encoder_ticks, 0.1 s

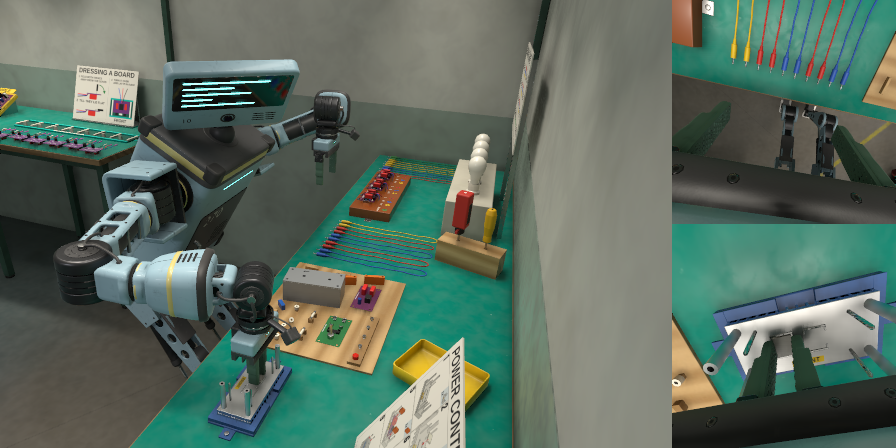R joints 124 77 -96 99 91 -89 21, 468 -488 34, -1 0 -100, 0 -100 0, 18. L joints 141 51 -79 126 117 -104 80, 364 208 211, 1 1 -100, 0 -100 -1, 110. Torso joints 370. Base. Camera 828 -1160 732, -27 86 -43, 95 31 4
3463,2930,957,3169,3083,1039,2288,18,3648,2630,1153,3487,3381,867,2957,110,370,0,0,2048

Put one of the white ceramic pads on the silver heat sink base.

3462,2930,956,3168,3084,1040,2288,13,3648,2630,1153,3487,3381,867,2957,110,370,0,0,2048
